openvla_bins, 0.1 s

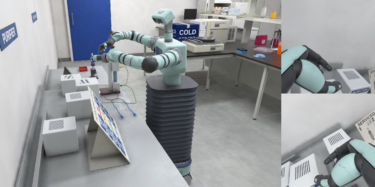R -309 -334 1766, -8 75 -65, -90 22 37, 16, tips 13 19 104, 13 59 106, 5 37 62. L -320 -232 1561, -35 13 93, 93 -1 35, 16, tips 13 -20 104, 13 -59 105, 6 -37 62. Base. Camera 1582, 1 -92 -39

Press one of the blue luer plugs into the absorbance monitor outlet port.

128 128 128 128 128 128 51 128 128 128 128 128 128 128 128 128 128 128 128 128 128 128 49 128 128 128 128 128 128 128 128 128 126 153 127
